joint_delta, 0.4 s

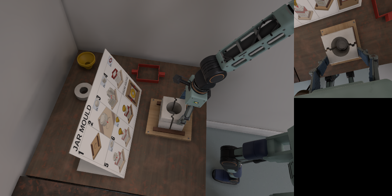R joints 55 44 39 116 -51 28 -160, 478 -162 107, 17 1 -99, -1 -100 -1, 103. Torso joints 367. Base. Camera 597 272 893, 3 -51 -86, -99 -14 4

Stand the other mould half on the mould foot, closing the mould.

R497504502491502505498490 B500500500
